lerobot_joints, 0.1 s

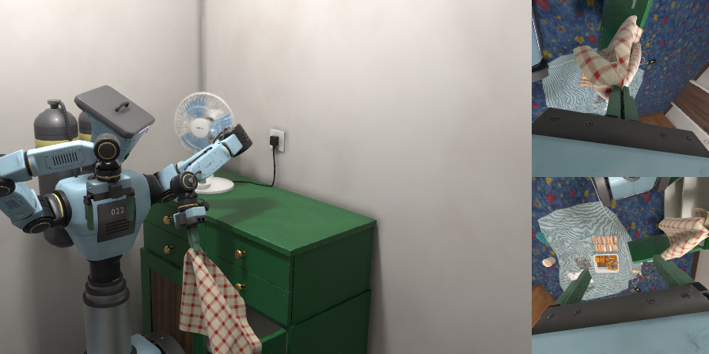R joints 137 37 -103 99 -51 100 -118, 370 -164 1049, 0 0 -100, 0 100 0, 110. L joints -44 143 61 132 90 -61 4, 388 110 899, 45 -12 -89, 89 6 44, 3. Torso joints 89. Camera 1789 -915 1630, -70 66 -28, 68 73 2
{"right_j1.pos": 137.1, "right_j2.pos": 36.6, "right_j3.pos": -102.8, "right_j4.pos": 98.9, "right_j5.pos": -50.6, "right_j6.pos": 100.4, "right_j7.pos": -118.3, "right_grip.pos": 100, "left_j1.pos": -44.4, "left_j2.pos": 143.2, "left_j3.pos": 61.5, "left_j4.pos": 131.5, "left_j5.pos": 90.3, "left_j6.pos": -60.5, "left_j7.pos": 4.4, "left_grip.pos": 3, "t1.pos": 88.6}

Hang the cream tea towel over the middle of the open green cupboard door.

{"right_j1.pos": 137.1, "right_j2.pos": 36.6, "right_j3.pos": -102.8, "right_j4.pos": 99.1, "right_j5.pos": -50.6, "right_j6.pos": 100.3, "right_j7.pos": -118.3, "right_grip.pos": 100, "left_j1.pos": -46.5, "left_j2.pos": 146.0, "left_j3.pos": 60.9, "left_j4.pos": 135.1, "left_j5.pos": 94.6, "left_j6.pos": -61.7, "left_j7.pos": 9.7, "left_grip.pos": 4, "t1.pos": 89.4}
